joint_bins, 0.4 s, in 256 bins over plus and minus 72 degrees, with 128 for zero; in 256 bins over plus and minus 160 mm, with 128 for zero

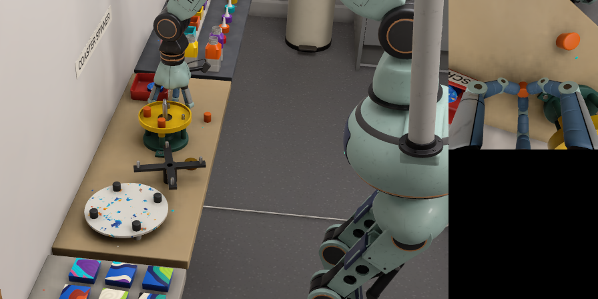R joints -1 46 94 1 32 -99, 524 8 811, 1 1 -100, -16 99 1, 13, tips 0 -15 132, 13 7 133, -12 7 132. Torso joints 291. Base. Camera -41 1542 1840, 22 -79 -57, -96 -28 2

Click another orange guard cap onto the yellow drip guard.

127 121 130 127 134 131 0 128 130 127 125 126 125 131 126 125 128 128 128 128
